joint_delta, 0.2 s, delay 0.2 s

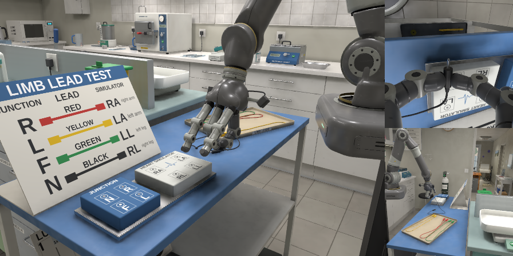R joints 33 13 40 144 24 22 -94, 411 114 95, 14 31 -94, 38 86 34, 5, tips 0 -17 157, 30 108 171, 0 12 160, -30 95 177. Torso joints 790. Base. Camera 299 857 409, 22 -92 -33, -97 -24 1

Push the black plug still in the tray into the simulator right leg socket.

R487538484492487470508495t500505498i500500500m500494496r500500500
